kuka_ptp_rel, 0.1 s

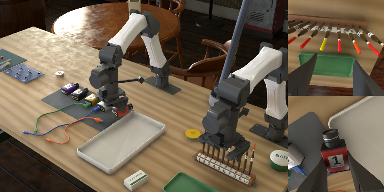R joints 10 23 89 65 90 21, 399 -222 67, 6 2 -100, 18 98 3, 44. L joints 0 21 78 78 89 -1, 397 296 128, 7 -2 -100, 3 100 -2, 75. Camera 1240 763 927, -60 -60 -53, -70 71 -2

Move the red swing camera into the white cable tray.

R: PTP_REL {A1 0.91, A2 0.59, A3 -0.70, A4 0.46, A5 0.06, A6 7.09}
R: GRIP(33.5)
